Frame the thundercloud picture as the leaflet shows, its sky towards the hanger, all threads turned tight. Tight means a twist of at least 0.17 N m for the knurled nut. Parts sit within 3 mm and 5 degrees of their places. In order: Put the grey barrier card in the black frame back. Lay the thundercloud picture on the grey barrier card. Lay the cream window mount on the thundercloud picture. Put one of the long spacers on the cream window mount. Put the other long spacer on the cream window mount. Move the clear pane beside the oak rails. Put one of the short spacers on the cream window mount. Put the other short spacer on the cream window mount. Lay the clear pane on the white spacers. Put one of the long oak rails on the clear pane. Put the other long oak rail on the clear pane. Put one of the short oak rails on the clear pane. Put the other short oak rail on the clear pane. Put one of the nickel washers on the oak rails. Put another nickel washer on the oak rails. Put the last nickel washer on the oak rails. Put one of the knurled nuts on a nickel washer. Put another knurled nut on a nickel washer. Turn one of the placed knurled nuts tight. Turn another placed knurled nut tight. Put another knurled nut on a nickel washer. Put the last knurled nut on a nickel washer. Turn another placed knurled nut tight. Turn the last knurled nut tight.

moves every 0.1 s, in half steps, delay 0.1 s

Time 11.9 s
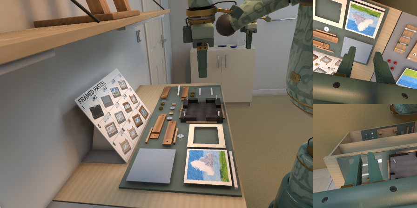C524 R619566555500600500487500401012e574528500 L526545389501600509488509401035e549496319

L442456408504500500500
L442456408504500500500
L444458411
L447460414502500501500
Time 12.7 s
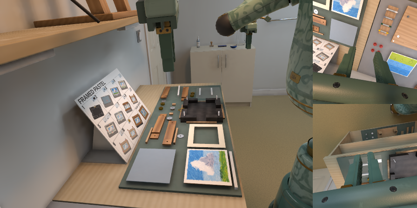C524 R619566555500600500487500401012e574528500 L505529356502599516488516402035e558490302

hold
L500500500
hold
hold
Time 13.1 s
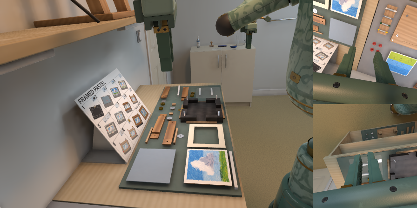C524 R619566555500600500487500401012e574528500 L505529356502599515488516402035e558490302

L502500501
R503500499499500497500
R504498495496498492500
R505498491492496486500
R506498489489494483500e500512494
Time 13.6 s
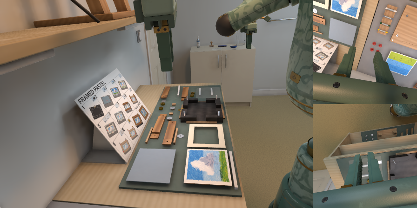C524 R619566555503600499488500401012e574528500 L505529356502599515488515402035e558490302

R509496488487492478500e502516490
R514492486485492471500e501516485
R514486484484492464500e503518482
R516480485484490458500e503522480
